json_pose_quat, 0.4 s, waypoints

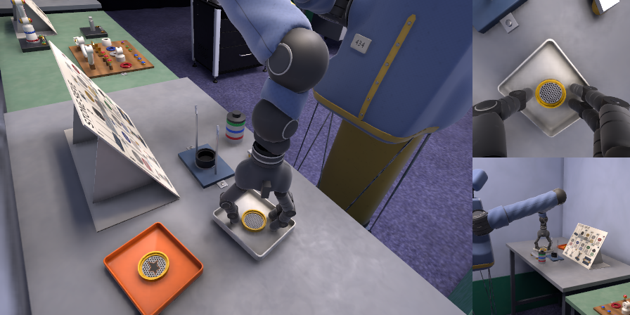R 682 162 846, -1 0 -100, -83 56 0, 66, tips 0 -45 177, 15 43 178, -15 43 178. Base. Camera 968 431 1347, -47 -60 -65, -82 56 8
{"arm": {"position": [0.682, 0.162, 0.846], "rotation": [0.003, 0.469, -0.883, -0.001], "gripper": 0.066, "thumb": [0.000, -0.045, 0.177], "index": [0.015, 0.043, 0.178], "middle": [-0.015, 0.043, 0.178]}, "base": [0.000, 0.000, 0.000]}

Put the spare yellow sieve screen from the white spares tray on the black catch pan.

{"arm": {"position": [0.682, 0.161, 0.844], "rotation": [0.002, 0.469, -0.883, 0.001], "gripper": 0.053, "thumb": [0.000, -0.037, 0.177], "index": [0.015, 0.037, 0.178], "middle": [-0.015, 0.037, 0.178]}}
